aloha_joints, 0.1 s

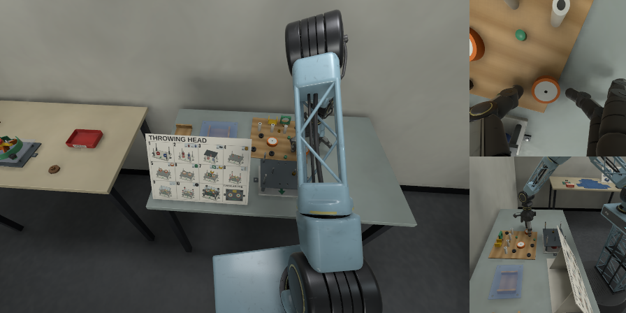R joints 3 52 -26 99 34 37 41, 699 -249 859, -1 -1 -100, 3 -100 1, 81, tips 0 -60 176, 30 120 161, 0 45 177, -30 124 157. Torso joints 569. Base. Camera 15 194 1714, 61 -8 -79, -12 -99 0
[0.045, 0.915, -0.448, 1.724, 0.589, 0.646, 0.716, 0.53, 0.000, -0.060, 0.176, 0.030, 0.120, 0.161, 0.000, 0.045, 0.177, -0.030, 0.124, 0.157, 0.569, 0.000, 0.000, 0.000]

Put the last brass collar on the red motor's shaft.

[0.036, 0.906, -0.458, 1.725, 0.581, 0.654, 0.724, 0.47, 0.000, -0.049, 0.175, 0.030, 0.123, 0.158, 0.000, 0.045, 0.177, -0.030, 0.125, 0.157, 0.570, 0.000, 0.000, 0.000]
